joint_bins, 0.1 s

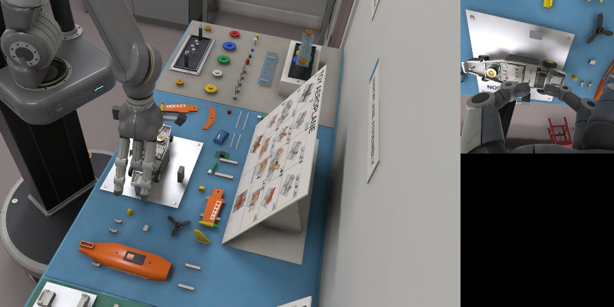R joints -42 8 -37 133 -8 46 45, 431 28 84, 2 -4 -100, 58 -82 5, 24, tips 0 -25 158, 30 125 157, 0 22 161, -30 125 157. Torso joints 654. Base. Camera 1006 -385 887, -40 53 -75, 75 66 7

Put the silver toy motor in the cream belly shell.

129 125 135 130 127 130 99 39 128 128 128 128 128 128 128 128 128 128 128 128 128 128 128 128
